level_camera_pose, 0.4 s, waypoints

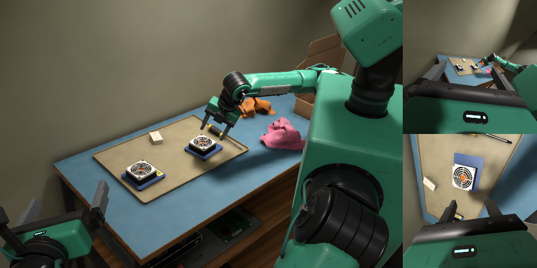R 78 722 1160, -30 94 17, 89 34 -31, 67. L -194 438 479, -4 7 100, 94 -33 6, 110. Base. Camera 853, 3 53 84, 100 -5 0
R519680540470594517589534469067 L452609370496507600594467506110 B500500500

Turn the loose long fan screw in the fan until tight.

R524676537458588521587546482070 L451610370
